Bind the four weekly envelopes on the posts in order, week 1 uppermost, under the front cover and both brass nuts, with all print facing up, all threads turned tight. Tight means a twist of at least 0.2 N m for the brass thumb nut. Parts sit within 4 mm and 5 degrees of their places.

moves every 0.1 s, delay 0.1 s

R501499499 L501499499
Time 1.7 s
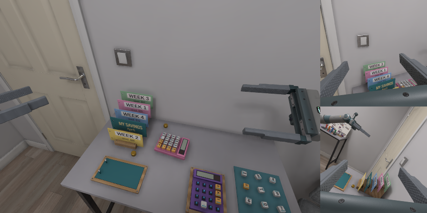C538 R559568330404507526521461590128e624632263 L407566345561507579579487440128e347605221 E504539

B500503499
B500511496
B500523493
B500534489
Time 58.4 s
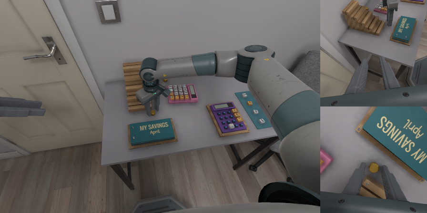C553 R490663365501600500424500435040e572577351 L400606330554571545564500424030e337580222 E490553

hold
hold
hold
R501499500500500500460
hold
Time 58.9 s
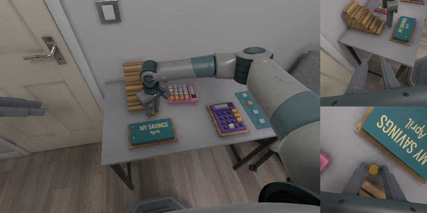C553 R490664365500600500424500435040e572577351 L400606330554571545564500424030e337580222 E490553

hold
R501499499
R501498499
R501492499
R501484499
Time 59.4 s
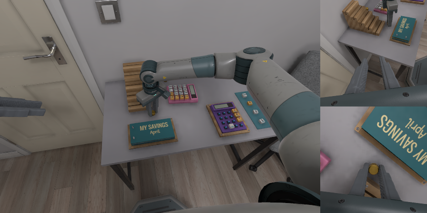C553 R490663365501600500424500435025e572577351 L400606330554571545564500424030e337580222 E490553

R499469496500495501500
R496458489500489501500
R487460472500480500500
R478470455500474500500
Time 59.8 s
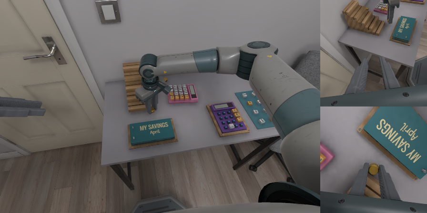C553 R489653363500600500430500428025e573571352 L400606330554571545564500424030e337580221 E490553

R471483441500469500500
R468491434500468500500
R467495432500467500500
R468498434499468500500
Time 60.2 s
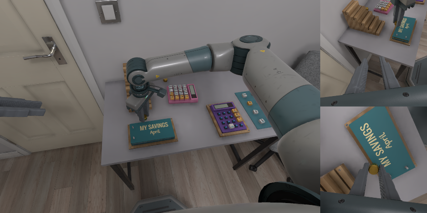C553 R479649343500600501459501409025e563570353 L400606330554571545564500424030e337580222 E490553

R474502445499472500500
R481508459499478500500
R489510476500486500500
R495509488 L502498499
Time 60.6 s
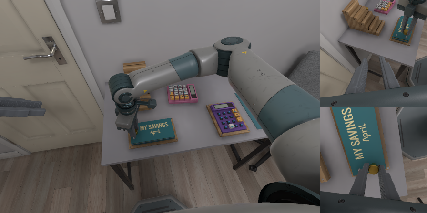C553 R472650329500600500485500401025e552571353 L400606330554571545564500424030e338580222 E490553

R499506495
hold
hold
hold
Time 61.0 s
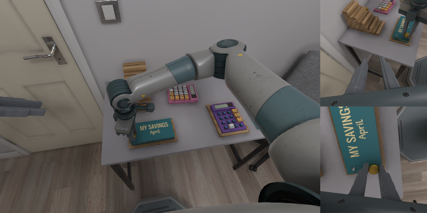C553 R471652327500600500487500401025e551572353 L400605330554571545564500424030e338580222 E490553

hold
R501500500
R501502500
R501505500
R501508499
R501508499 L501499499
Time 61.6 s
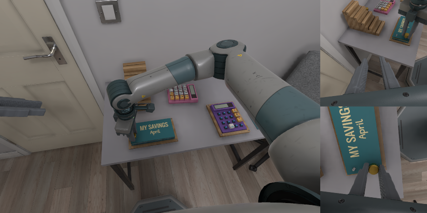C553 R471653328500600500487500401025e551573353 L400605330554571545564500424030e338580222 E490553

R501506499
R501503500
hold
hold
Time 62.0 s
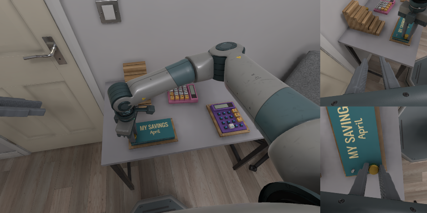C553 R471655327500600500487500401025e551574352 L400605330554571545564500424030e338580222 E490553

R501500499500508500500
R501500499500518500500
R501500499500537500500
R501500499500555500500
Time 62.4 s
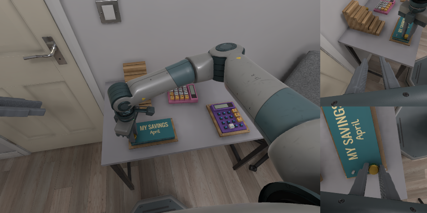C553 R471655328500600500471500404025e551576352 L400605330554571545564500424030e338580222 E490553

R501500499500567500500
R501500499500573500500
R501500499500575500500
R501500499500576500500
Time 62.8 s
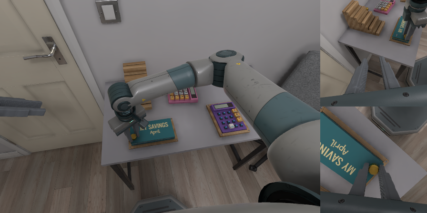C553 R471655328500600500419500441025e552580351 L400605330554571545564500424030e338580222 E490553

R501500499500576500500
R501500499500576500500
R501500499500576500500e502528489
R501500499500576500500
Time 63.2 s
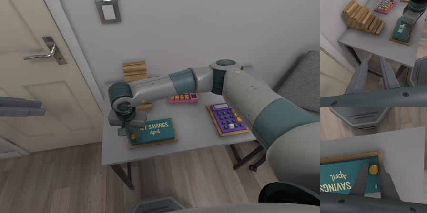C553 R471655328500600500402500521025e553587349 L400605330554571545564500424030e338580222 E490553

R501500499500576500500
R501500499500576500500
R501500499500576500500
R500500499500576500500e498531484
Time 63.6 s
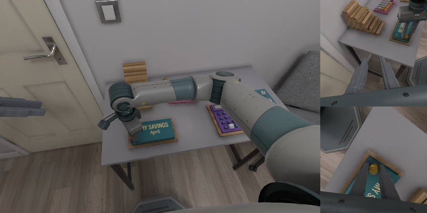C553 R471656328500600500450500587025e554596345 L400606330554571545564500424030e338580222 E490553

R500500499500575500500
R500500499500575500500
R501500499501575500500
R501500499501576500500
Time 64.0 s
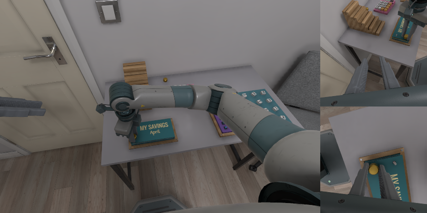C553 R471656328500600500540500591025e553608339 L400606330554571545564500424030e338580222 E490553

R501500499500576500500e492534476
R501500499500576500500
R501500499500575500500e491527479
R501500499500575500500e494516487
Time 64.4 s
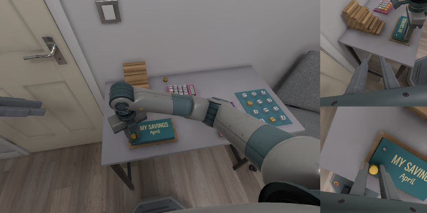C553 R471656328500600500595500531025e550618331 L400605330554571545564500424030e338580222 E490553

R501500499500575500500e497507494
R501500499500576500500e498502498
R501500499500575500500e499500499
R501500499500571500500e499499500
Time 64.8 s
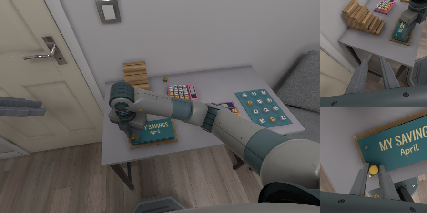C553 R471655328500600500587500451025e550620330 L400605330554571545564500424030e338580222 E490553

R501500499500551500500
R501500499500529500500
hold
hold
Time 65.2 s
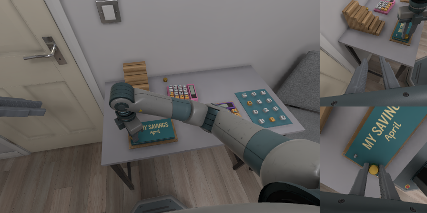C553 R471656328500600500557500418025e550620329 L400606330554571545564500424030e338580222 E490553

hold
hold
R501500499500492500511e503488510
R501500499500481500500e506475521
R501500499500462500500e511448539
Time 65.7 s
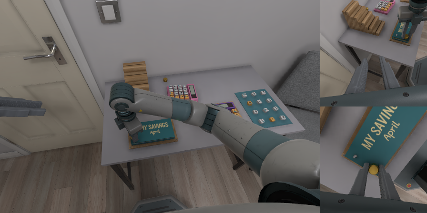C553 R471656328500600500559500420036e551617332 L400606330554571545564500424030e338580222 E490553

R501499499500445500500e511427548
R502498500500433500500e508428543
R503498500499427500500
R503499499499425500500
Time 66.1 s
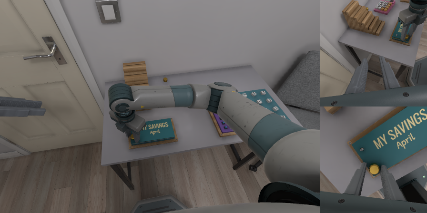C553 R471656328500600501594500466036e553597345 L400605330554571545564500424030e338580222 E490553

R502499499499425500500
R501499499499425500500
R501499499500425500500
R500498499500425500500
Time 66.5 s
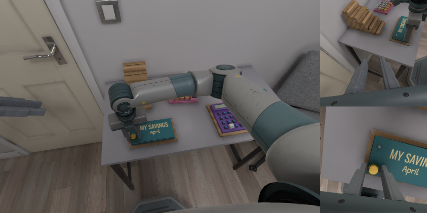C553 R471656328500600500589500546036e553588348 L400605330554571545564500424030e338580222 E490553

R501498499500424501500
R501498499499424500500
R501499500499424500500e495475507
R501499500500425500500
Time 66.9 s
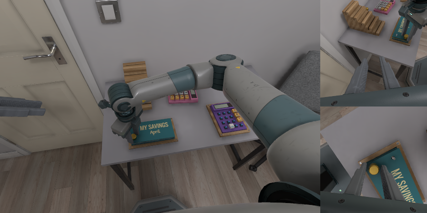C553 R471656327500600500525500597036e552580351 L400605330554571545564500424030e338580222 E490553

R501499499500425500500
R501499499500425501500
R501499499500425500500
R501499500499425500500
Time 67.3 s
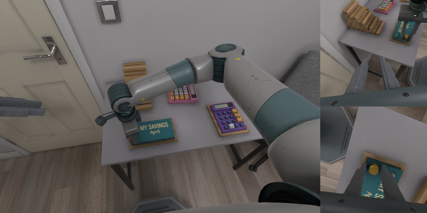C553 R471656328500600500445500584036e551573352 L400605330554571545564500424030e338580222 E490553

R501499499500424500500
R501499500500424500500
R501499499500424500500
R501498499500425500500e492481502
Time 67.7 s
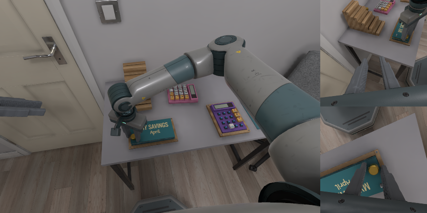C553 R471656328500600500403500526036e550569353 L400605330554571545564500424030e338580222 E490553

R501498499500425500500
R501498499500425500500
R501499499500424500500
R501499499500425500500
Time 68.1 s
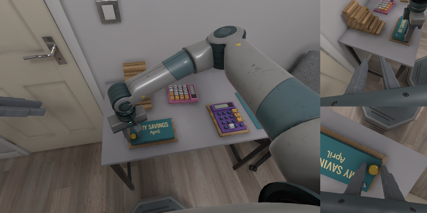C553 R471655328500600500422500438036e547562354 L400605330554571545564500424030e338580222 E490553

R501499500500429500500
R501499500500449500500
R502499500500471500500
R501499499
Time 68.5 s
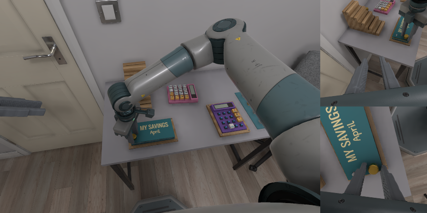C553 R471655328500600500482500402036e546558354 L400605330554571545564500424030e338580222 E490553

hold
hold
hold
R501499499500508500464
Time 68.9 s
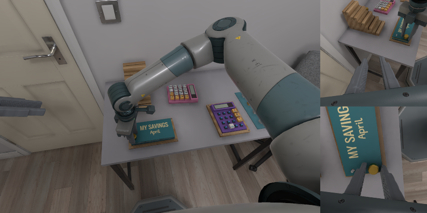C553 R471655328500600500487500401036e546558354 L400605330554571545564500424030e338580222 E490553

R501499499500518500500e500501500
R501499499500537500500
R501499499500555500500
R501499499500567500500
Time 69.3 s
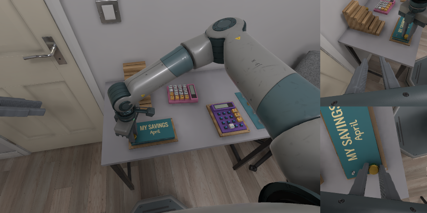C553 R471655327500600500464500407025e547559354 L400605330554571545564500424030e338580222 E490553

R501499499500573500500
R501499500500575500500
R501499500500576500500
R501499499500576500500e504516498
